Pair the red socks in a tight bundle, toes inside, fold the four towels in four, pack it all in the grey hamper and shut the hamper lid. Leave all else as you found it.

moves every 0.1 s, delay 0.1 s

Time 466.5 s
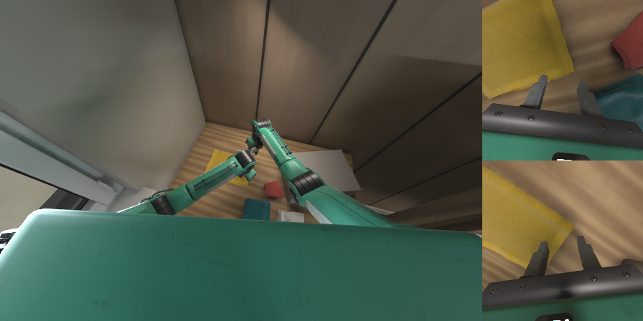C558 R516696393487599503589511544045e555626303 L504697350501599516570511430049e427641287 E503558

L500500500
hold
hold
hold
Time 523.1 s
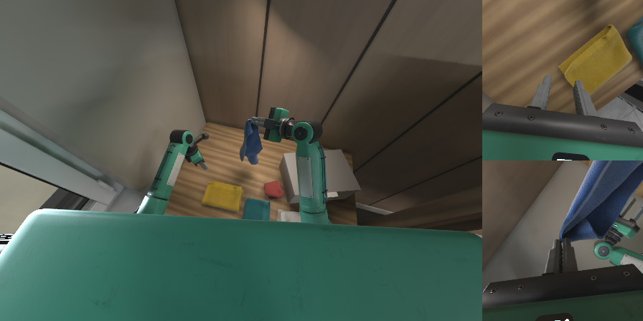C558 R510610369430537561480571433002e564649265 L451684357525597495547483413036e416646271 E503558

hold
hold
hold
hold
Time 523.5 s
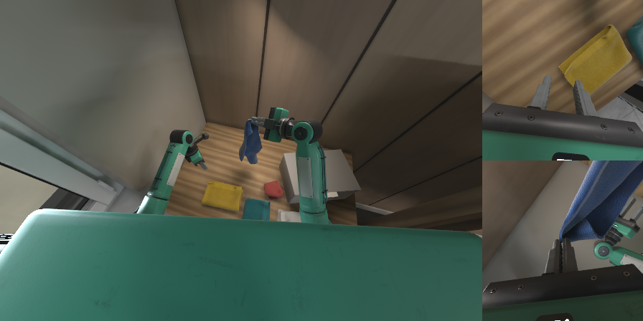C558 R510610369430537561480571433002e564649265 L451684357525597495547483413036e416646271 E503558

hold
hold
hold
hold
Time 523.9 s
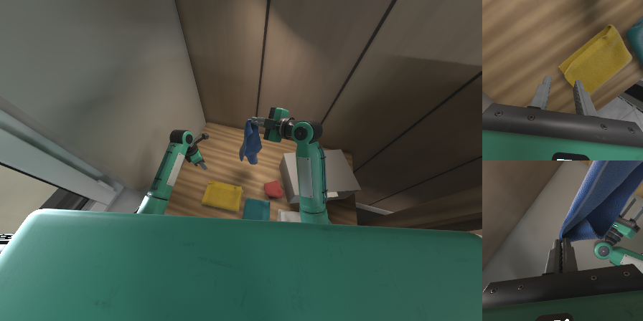C558 R510610369430537561480571433002e564649265 L451684357525597495547483413036e416646271 E503558

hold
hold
L502499499501499500503
L508496497506494498500
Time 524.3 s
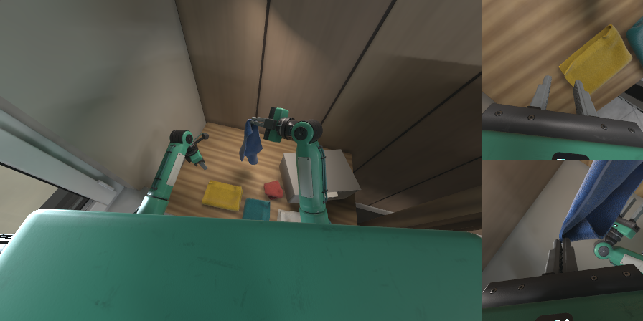C558 R510610369430537561480571433002e564649265 L451684357525597495547483414036e416646271 E503558

L514493495510489497500
L517492493513487496500
L518492494513486496500
R501499499 L518493494513486497500
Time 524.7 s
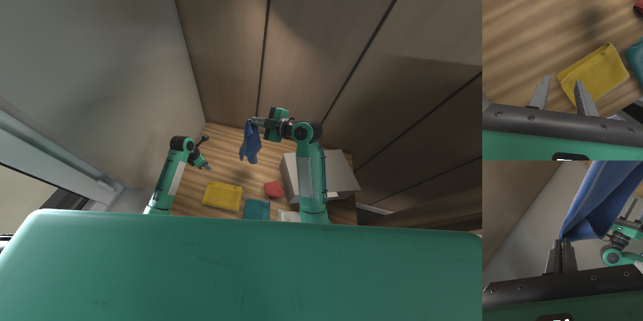C558 R510610369430537561480571433002e564649265 L456681356529595513559493420039e419649263 E503558

L519493494513486497504
L519493494513486496500
L519494494513486496500
L519494494514486497500e528503465
